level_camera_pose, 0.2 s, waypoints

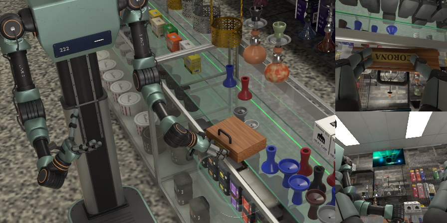R -339 999 1357, 62 -73 28, 44 3 -90, 126, tips 0 -99 128, 12 99 131, -12 99 131. L 105 1309 1569, 68 62 39, -50 1 87, 76, tips 0 48 146, 12 -46 147, -12 -46 147. Camera 2253, -4 58 81, 100 7 0
R415750589562427528544503410126t500500500i500500500m500500500 L526827642568562539450501587076t500500500i500500500m500500500

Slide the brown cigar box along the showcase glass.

L533828647572560536452505588077
